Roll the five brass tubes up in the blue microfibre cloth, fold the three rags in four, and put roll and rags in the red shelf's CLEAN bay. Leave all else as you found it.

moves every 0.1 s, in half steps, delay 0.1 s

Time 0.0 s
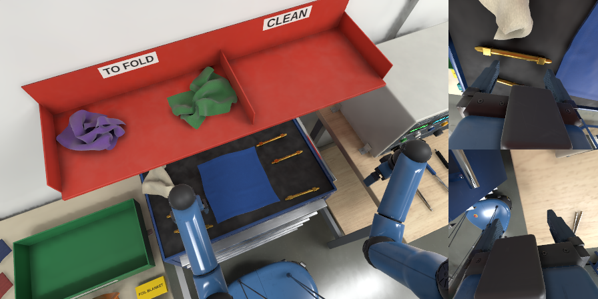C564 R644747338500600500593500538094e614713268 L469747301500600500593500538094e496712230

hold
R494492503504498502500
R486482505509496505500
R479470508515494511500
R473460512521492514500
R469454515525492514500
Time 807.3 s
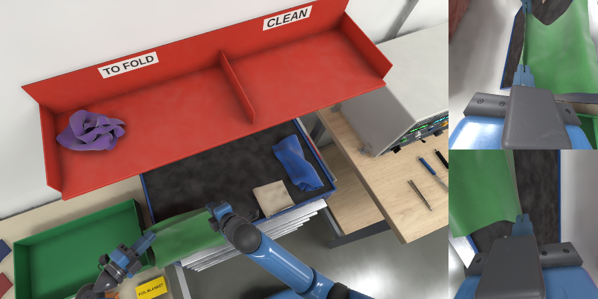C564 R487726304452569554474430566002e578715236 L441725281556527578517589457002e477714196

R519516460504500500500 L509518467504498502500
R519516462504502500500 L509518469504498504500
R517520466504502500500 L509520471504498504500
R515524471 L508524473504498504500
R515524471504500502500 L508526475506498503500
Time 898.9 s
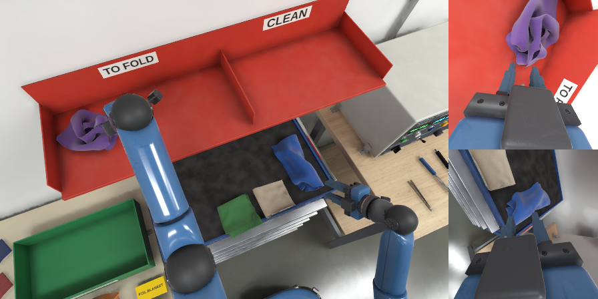C564 R584717318451566557490431571036e618728222 L429654340453580537453442566032e484646254

hold
hold
hold
L496502500504500502500
L488506503506500501500
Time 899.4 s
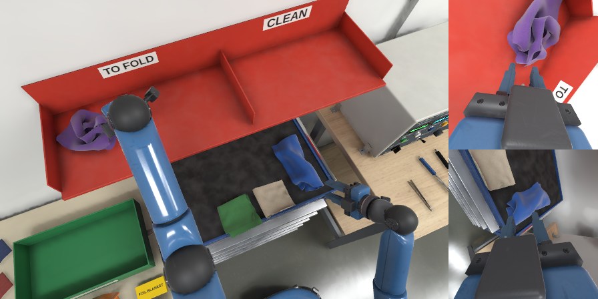C564 R584717318451566557490431571036e618728222 L429654340454580539449440562032e484646254

L482510506510500501500
L478512506512500501500
L479516508508500501500
L483516510506500501500
L487518511
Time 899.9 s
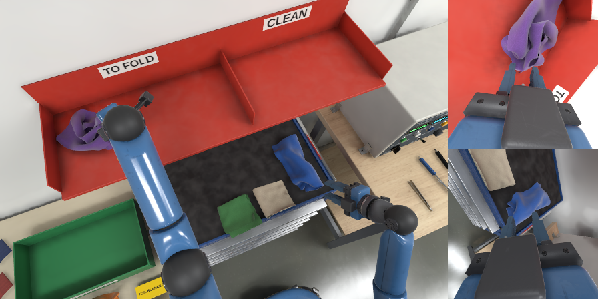C564 R584717318451566557490431571036e618728222 L424658342453576545449435557032e482651252

L487520511
L489516509
L493510507
L496504502
hold
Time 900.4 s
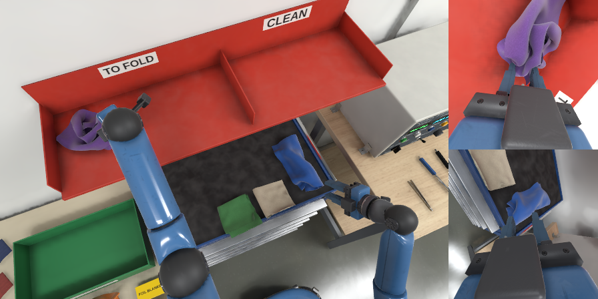C564 R584717318451566557490431571036e618728222 L421662345453575546449434556032e481649252

hold
hold
L500500500500500500493
hold
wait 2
L502498500500500500493
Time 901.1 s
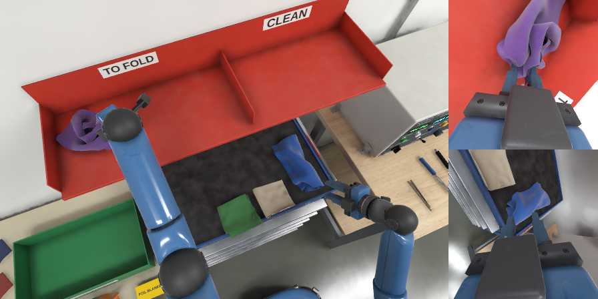C564 R584717318451566557490431571036e618728222 L421662345452575546450434556025e480649252

hold
L500500500500500500493
hold
L500498498500500500496
L500498498
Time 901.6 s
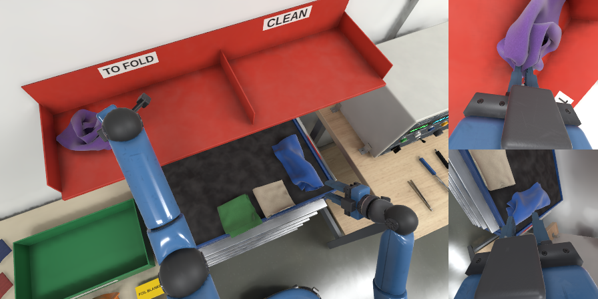C564 R584717318451566557490431571036e618728222 L421662345452575546450434556011e481649252

L500500500500500500497
hold
hold
hold
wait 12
L506490495502498500500
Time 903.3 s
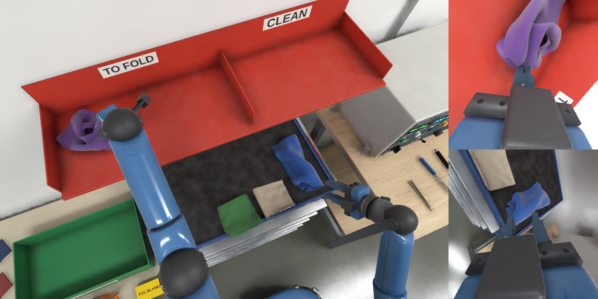C564 R584717318451566557490431571036e618728222 L421662345452575546450434556002e481649252

L513480491506498499500
L521472486508498499500
L525468484510498499500
L527464484512498501500
L527464484512498501500
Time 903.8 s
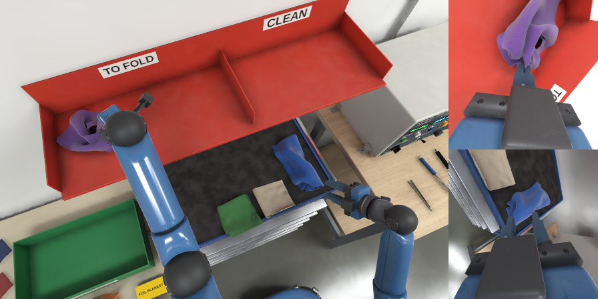C564 R584717318451566557490431571036e618728222 L425656342452572549448431551002e482655251

L523470486508498499500
L515478489506498499500
L508488495
hold
hold
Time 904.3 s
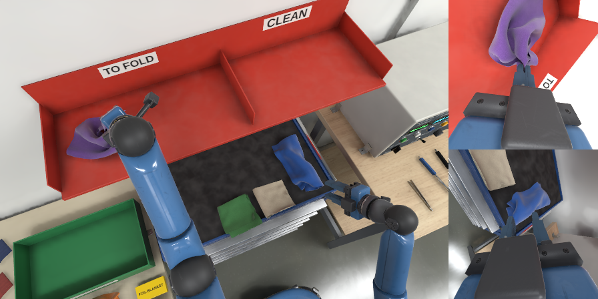C564 R584717318451566557490431571036e618728222 L430649339451568554448427545002e484660251

hold
R498498498502500500500 L511494489502504504500
R498496496504500502500 L524488480503508506500
R495496492506500503500 L536482473503512508500
R493494493508500503500 L543478466503516512500
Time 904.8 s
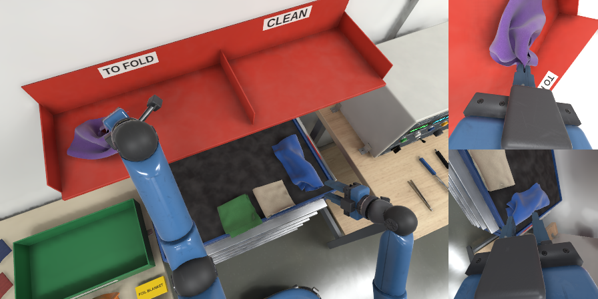C564 R584717318451565558490429570036e618729221 L433648337451567556451426546002e485664250

R493494493508500503500 L547476464503518512500
R493494493508500503500 L547476466503520512500
R491494493508500503500 L547478468503518512500
R489496491508498503500 L549482467503518510500
R487496491512496497500 L551490467503516506500
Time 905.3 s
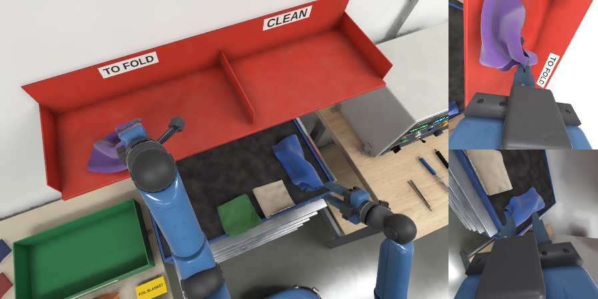C564 R582716316449559563492424564036e619729216 L445642328454559566468419550002e488674248

R483496489515494493500 L553498467504512502500
R479496488517494490500 L555502467504510500500
R479496486517494488500 L555504467504510500500
R479496486517494488500 L555506469504510500500
R477498488517494488500 L555506469504510500500
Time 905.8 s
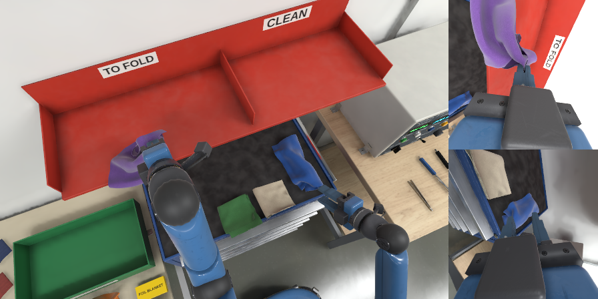C564 R577715313449553568484416553036e620729209 L460641318461555574476416550002e493682245

R477496488517494490500 L556506471504510500500
R477496488517492490500 L558508473502508498500
R473498486514490497500 L558512477502506498500
R469498487510486503500 L559514483
R467496485509484507500 L559516489
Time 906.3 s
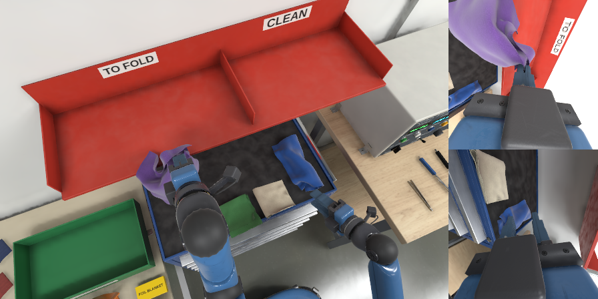C564 R570714310448546572474411537036e622729203 L476644311467553579479415548002e500690243

R467496485507484507500 L559518491
R465496485507482507500 L559520491
R465496485507482507500 L557518491
R471498487507486505500 L547514492
R479498490504490504500 L534510493
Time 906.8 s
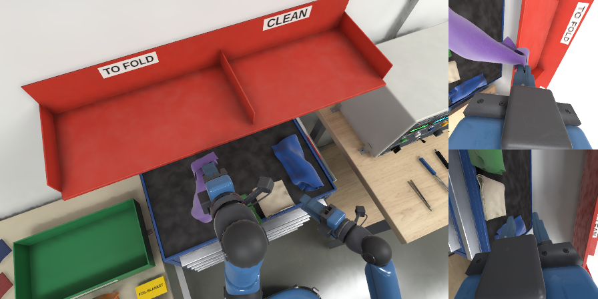C564 R560713306435537566474407527036e623729201 L492649308468553579480415548002e513695241

R490498495 L518506496
R498498500502498502500
L500500500
R500500500
hold
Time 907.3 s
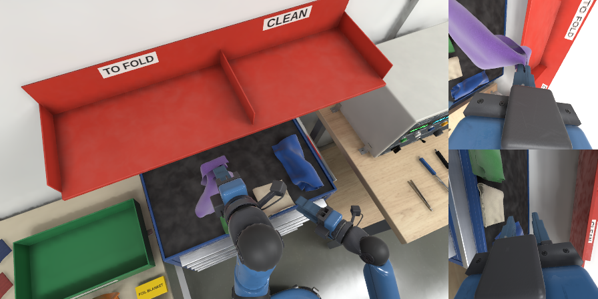C564 R558713305431534564475406523036e623728200 L497651307468553579479415549002e517697240

hold
hold
hold
hold
hold
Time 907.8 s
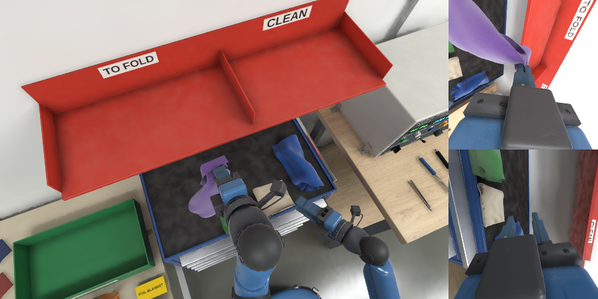C564 R558713305431534564475406523036e623728200 L497650307468553579479415549002e517697240

hold
hold
hold
hold
hold
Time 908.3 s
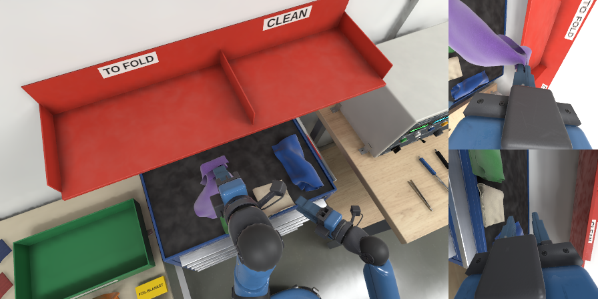C564 R558713305431534564475406523036e623728200 L497650307468553579479415549002e517697240

hold
hold
hold
hold
hold
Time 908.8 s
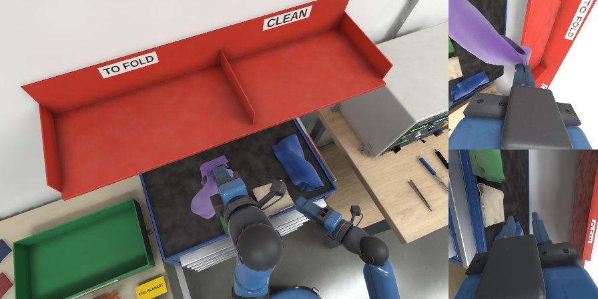C564 R557713305431534564475406523036e623728200 L497650307468553579479415549002e517697240

hold
hold
hold
hold
hold
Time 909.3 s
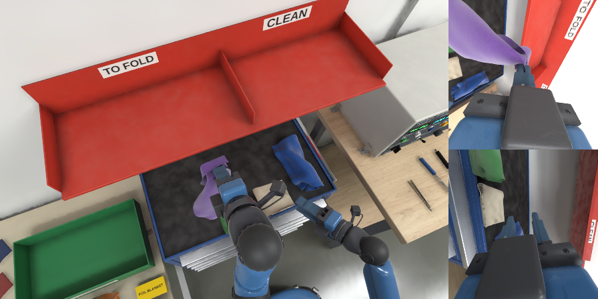C564 R557713305431534564475406523036e623728200 L497650307468553579479415549002e517697240

hold
hold
hold
hold
hold
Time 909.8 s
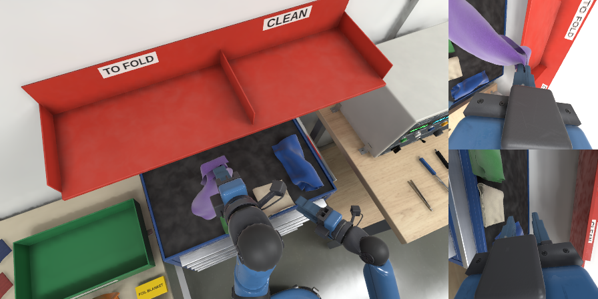C564 R557713305431534564475406523036e623728200 L497650307468553579479415549002e517697240

hold
hold
hold
hold
hold
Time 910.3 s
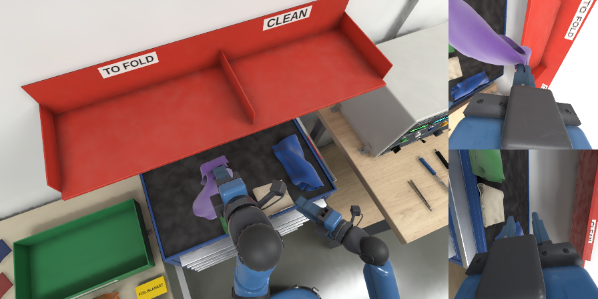C564 R557713305431534564475406523036e623728200 L497650307468553579479415549002e517697240

hold
hold
hold
hold
hold
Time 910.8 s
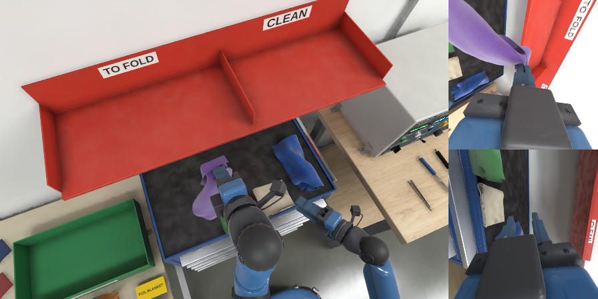C564 R557713305431534564475406523036e623728200 L497650307468553579479415549002e517697240

hold
hold
hold
hold
hold
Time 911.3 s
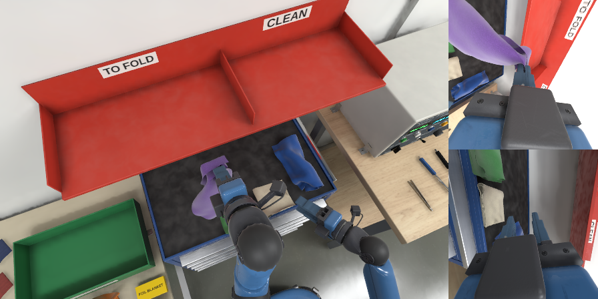C564 R557713305431534564475406523036e623728200 L497650307468553579479415549002e517697240

hold
hold
hold
hold
hold
hold
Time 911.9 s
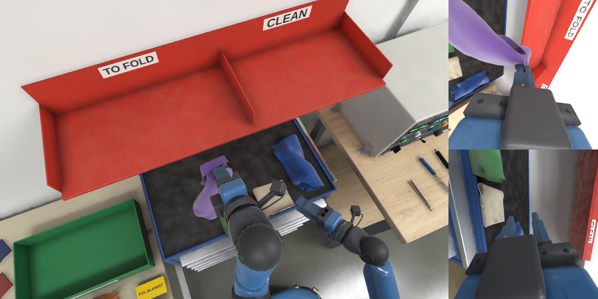C564 R557713305431534564475406523036e623728200 L497650307468553579479415549002e517697240

hold
hold
hold
hold
hold
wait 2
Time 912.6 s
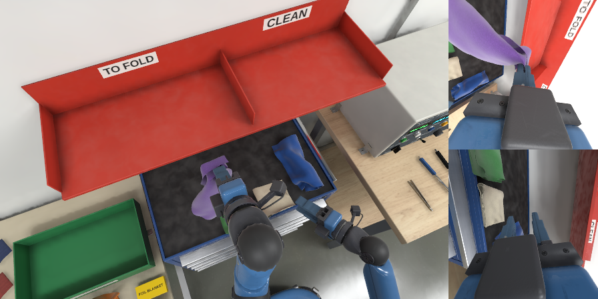C564 R557713305431534564475406523036e623728200 L497650307468553579479415549002e517697240

hold
hold
hold
hold
hold
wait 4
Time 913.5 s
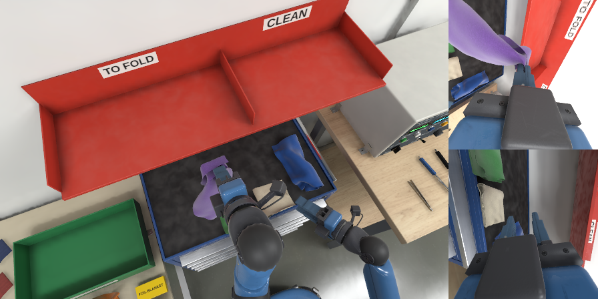C564 R557713305431534564475406523036e623728200 L497650307468553579479415549002e517697240

hold
hold
hold
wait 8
R500500500500502500508
R496500498502504504500 L504498502
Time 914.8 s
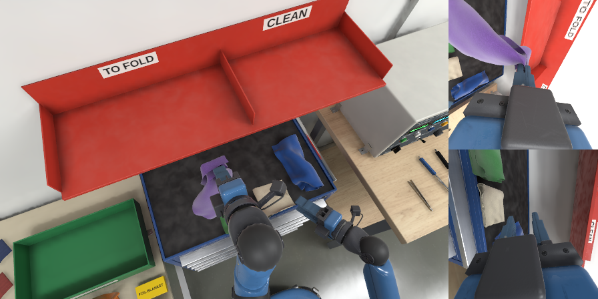C564 R558713305431534564475406523036e623728200 L497650307468553579479415549002e517697240

R490498499507506507500 L508498503
R484498499509510513500 L513496507502500502500
R482498498512512517500 L515496509
R482498498516512517500 L517496509
R482498498518510517500 L517496509502500502500
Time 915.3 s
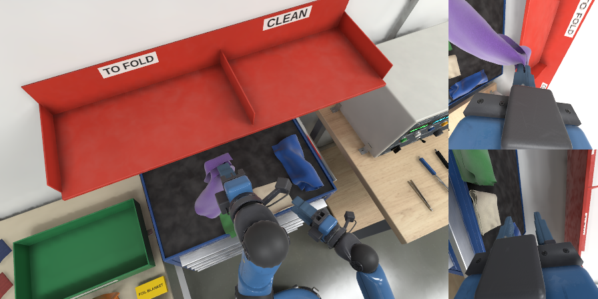C564 R554713305434521572487402517044e627728196 L500650309467552579480414548002e519696240

R482496498518508517500 L515496509
R482498498518506517500 L517496511
R480498498518506518500 L517496511502500500500
R480498500520504518500 L515496509
R480498500522502518500 L515496509502500502500
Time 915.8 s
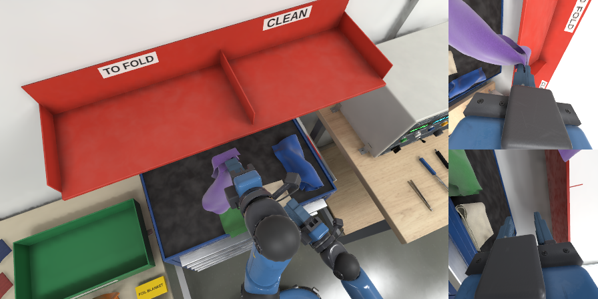C564 R548712304437498578504400500044e631727194 L504649311467550580481414547002e522695241

R482498498522500518500 L517496509
R482496498522500518500 L517498509502500502500
R480496498524498518500 L517496509
R480498498524496518500 L517496509502500500500
R480498498524494518500 L515496511
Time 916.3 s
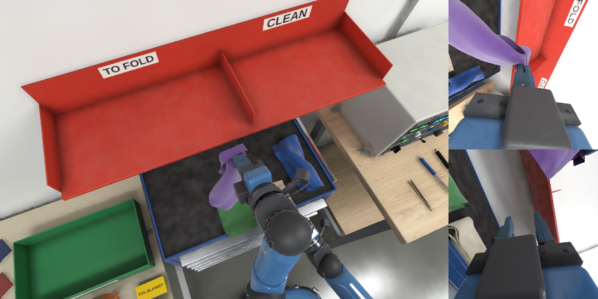C564 R543712304440470574522405479044e630728198 L509648314466549581482413545002e526695241

R480498498526494516500 L515496511502502502500
R480498498524492516500 L515496509
R484498499519492514500 L513496507502500500500
R488498499515494511500 L510496505
R494498499509496505500
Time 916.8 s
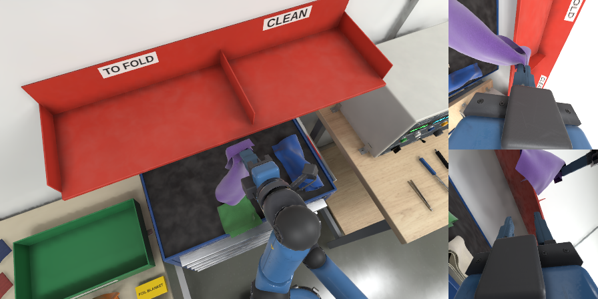C564 R538711303442447561537415462044e623729206 L513647317466547581482412544002e529694241

hold
hold
hold
hold
hold
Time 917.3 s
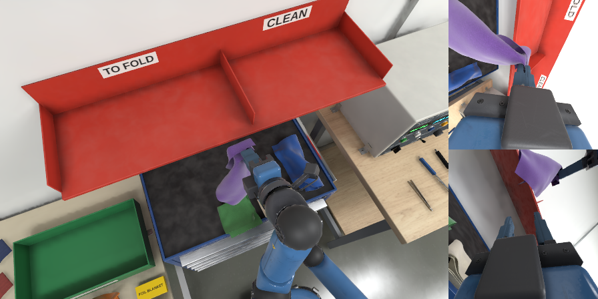C564 R538711303442444559539417460044e622729208 L513647317467547581482412544002e529694241

hold
hold
hold
hold
hold
hold
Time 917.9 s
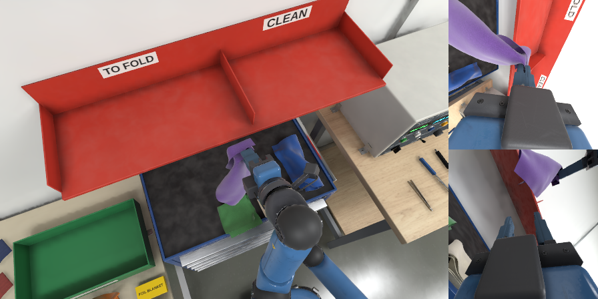C564 R538711303442445559539417461044e622729208 L513647317467547581482412544002e529694241

hold
hold
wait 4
R492496499502502504500
R484490495505502506500
R473484492507502509500
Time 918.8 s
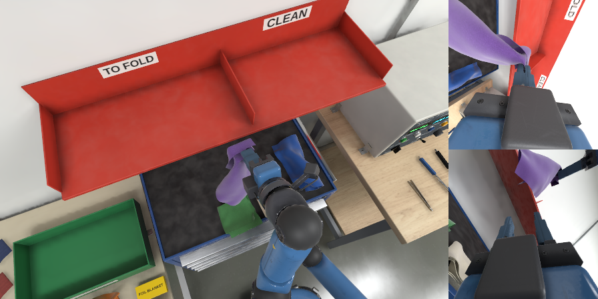C564 R536711303443443559540418459044e621729209 L513647317466547581482412544002e529694241

R467484493507504513500
R465482493507506513500
R465480493507508511500
R465480495505508512500
R463482495503508514500
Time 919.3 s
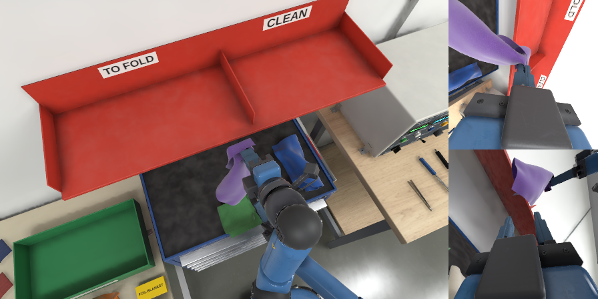C564 R527706301454433558547426452044e615729215 L513647317466547581482412544002e529694241

R463482495501510514500
R464480497501512512500
R462480499499514510500
R464482499497514510500
R470486499497512508500
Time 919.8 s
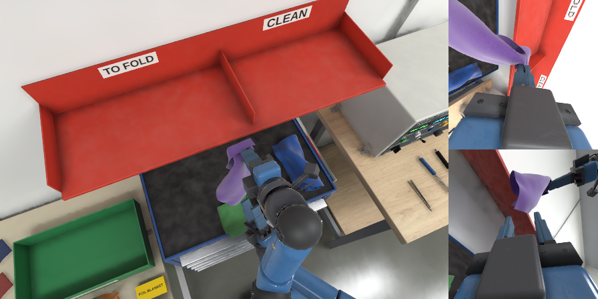C564 R517701301469428562549432446044e603727222 L513647317466547581482412544002e529694241

R478490498497510506500
R488494499
hold
R502498500
hold
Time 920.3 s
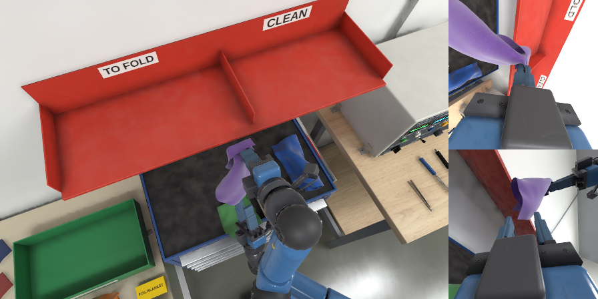C564 R513699300475428565549433444044e596725224 L513647317467547581482412544002e529694241

hold
R498496500
R494490499
R492486499
R492484499
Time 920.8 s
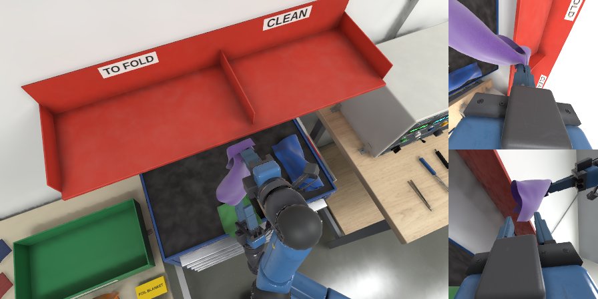C564 R512698300475428565549433444044e596725224 L513647317467547581482412544002e529694241

R496480498
R498480498
R498480496
R498480496
R500484498
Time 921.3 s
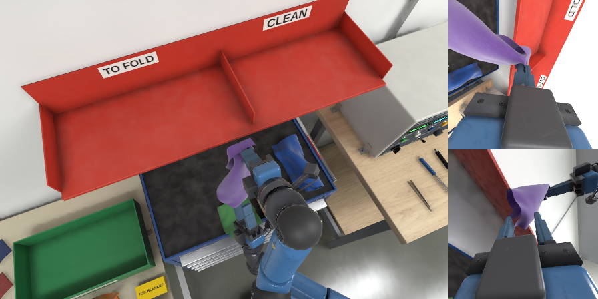C564 R511692300475428565549433444044e595725224 L513647317466547581482412544002e529694241

R500490500
R500494500
hold
hold
hold
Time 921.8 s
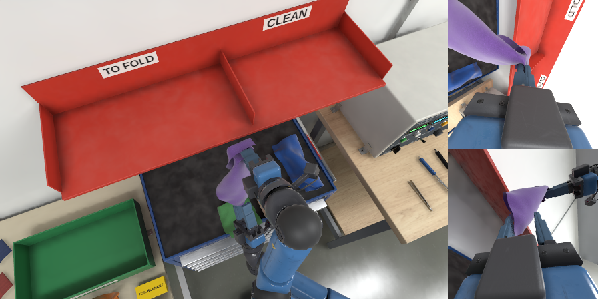C564 R511690300475428565549433444044e596725224 L513647317467547581482412544002e529694241

hold
hold
hold
hold
hold
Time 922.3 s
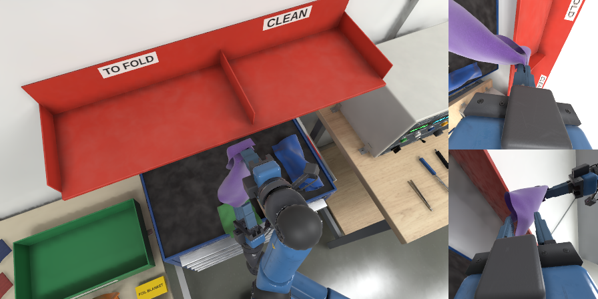C564 R511690300475428565549433444044e596725224 L513647317467547581482412544002e529694241

hold
hold
hold
hold
hold
